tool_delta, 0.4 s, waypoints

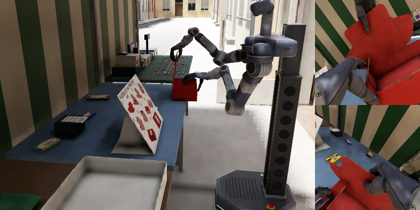R 126 341 2017, -6 97 -25, -99 -8 -6, 0, tips 14 41 124, 22 54 125, 4 52 125, -13 49 122, -28 50 109. L 225 490 1915, -57 81 15, 81 58 -8, 96, tips 14 13 123, 19 -98 126, 4 -106 125, -13 -107 122, -28 -103 103. Base. Camera 1398, 0 31 95, 100 1 0

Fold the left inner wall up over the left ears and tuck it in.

R499497506499499499500t495528486i497479489m500494497r502497499l500500500 L508503519474501519500t503497501i503501500m500500500r500500500l500499500 B501500500
